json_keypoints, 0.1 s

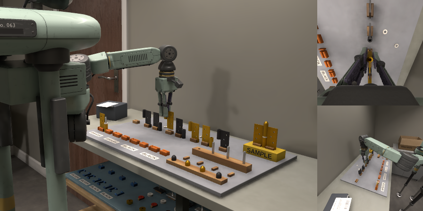R 768 87 105, 0 0 -100, 99 -10 0, 14. Base. Camera -294 -798 425, 74 64 -21, 66 -75 2
{"arm": {"points": [767.5, 86.9, 225.0, 750.9, 88.7, 105.0, 784.6, 85.3, 105.1]}, "base": [0.0, 0.0, 0.000]}

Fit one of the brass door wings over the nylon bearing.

{"arm": {"points": [763.5, 91.5, 242.0, 753.8, 92.4, 122.0, 773.7, 90.4, 122.0]}}
